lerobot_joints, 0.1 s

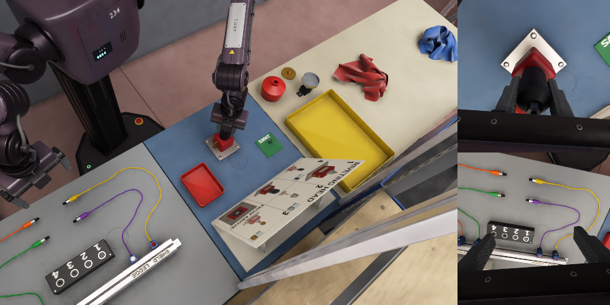R joints 17 138 -5 124 -73 46 122, 328 -394 300, 0 0 -100, 0 100 0, 110. L joints 108 23 -115 91 -72 16 91, 513 102 106, 0 0 -100, 91 41 0, 37. Torso joints 748. Base. Camera 745 -398 1061, -16 41 -90, 79 60 13
{"right_j1.pos": 17.0, "right_j2.pos": 137.5, "right_j3.pos": -4.8, "right_j4.pos": 124.1, "right_j5.pos": -73.2, "right_j6.pos": 45.9, "right_j7.pos": 121.7, "right_grip.pos": 100, "left_j1.pos": 108.1, "left_j2.pos": 23.1, "left_j3.pos": -115.2, "left_j4.pos": 90.9, "left_j5.pos": -71.8, "left_j6.pos": 16.1, "left_j7.pos": 91.2, "left_grip.pos": 33, "t1.pos": 747.8, "forward.pos": 0.0, "left.pos": 0.0, "turn_left.pos": 0.0}

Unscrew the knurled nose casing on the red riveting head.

{"right_j1.pos": 17.0, "right_j2.pos": 137.6, "right_j3.pos": -4.8, "right_j4.pos": 124.1, "right_j5.pos": -73.3, "right_j6.pos": 45.9, "right_j7.pos": 121.7, "right_grip.pos": 100, "left_j1.pos": 108.0, "left_j2.pos": 23.0, "left_j3.pos": -115.1, "left_j4.pos": 90.9, "left_j5.pos": -71.9, "left_j6.pos": 16.0, "left_j7.pos": 120.7, "left_grip.pos": 24, "t1.pos": 747.8, "forward.pos": -0.1, "left.pos": -0.1, "turn_left.pos": 0.0}
